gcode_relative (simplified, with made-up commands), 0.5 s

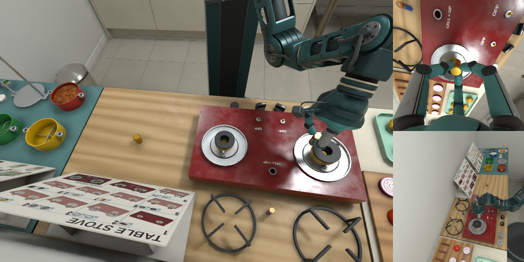R 555 113 166, 0 -1 -100, -87 50 0, 18, tips 0 -20 152, 11 6 150, -17 10 152. Base. Camera 789 -173 654, -50 -4 -87, 7 99 -8

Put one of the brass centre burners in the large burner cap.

G91 G1 X15.9 Y34.9 Z-14.2 A0.1 B0.5 C3.8 S3.4
M100 (index) -0.2 -1.1 -0.5
M100 (middle) -1.0 0.0 -0.8
